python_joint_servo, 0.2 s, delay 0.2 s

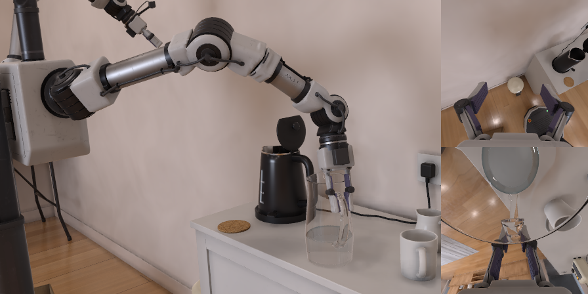R joints 124 54 66 -56 -54 106, 475 -736 969, -13 -26 -96, 88 -48 1, 21. L joints 170 9 105 24 -29 132, 598 231 1352, 61 -30 -73, -44 -90 0, 96. Torso joints 742. Camera -403 -1496 1361, 57 79 -20, 80 -60 -7
right.servo_j([2.167, 0.937, 1.143, -0.976, -0.949, 1.858])
right.gripper.move(0.021)
left.servo_j([2.969, 0.151, 1.826, 0.421, -0.512, 2.306])
left.gripper.move(0.096)
torso.move(0.742)

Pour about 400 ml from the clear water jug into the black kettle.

right.servo_j([2.201, 0.955, 1.189, -0.973, -1.041, 2.173])
right.gripper.move(0.015)
